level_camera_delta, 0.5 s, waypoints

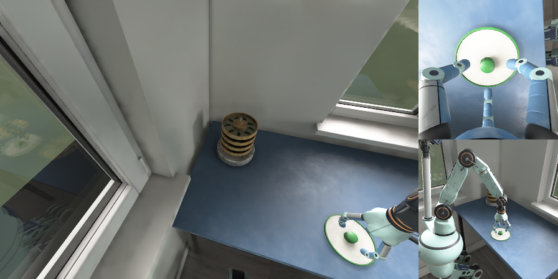R 482 601 125, 0 100 0, -95 0 -31, 74, tips 0 -45 146, 39 22 146, -39 22 146. Base. Camera 1437, 0 75 66, 100 0 0

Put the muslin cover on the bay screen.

R502529502500500500464t500520497i478488495m522487495 B500500500
